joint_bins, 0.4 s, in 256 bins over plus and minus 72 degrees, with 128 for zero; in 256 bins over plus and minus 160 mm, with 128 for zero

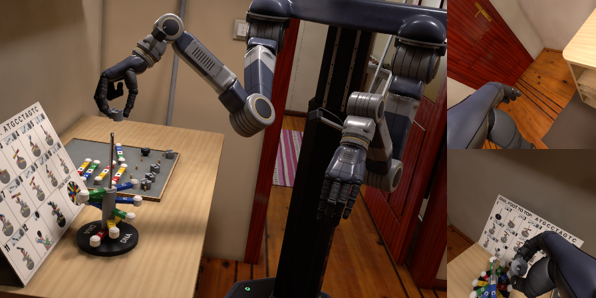R joints -14 58 52 100 -34 -90 7, 549 -390 1066, 30 22 -93, 57 -82 -1, 24, tips 14 26 124, 24 63 126, 7 65 126, -10 42 56, -22 41 51. L joints -9 18 -5 114 -7 -96 12, 472 126 951, 0 0 -100, -100 0 0, 96, tips 15 12 123, 21 -106 124, 4 -106 125, -13 -107 122, -28 -104 102. Torso joints 615. Base. Camera 1460 254 1417, -87 -35 -35, -41 90 12

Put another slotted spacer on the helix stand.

127 129 126 121 126 133 133 24 128 128 128 128 128 128 128 128 128 128 128 128 128 128 128 128 128 128 128 128 128 128 255 128 128 128 128 128 128 128 128 128 128 128 128 128 128 128 128 128 128 128
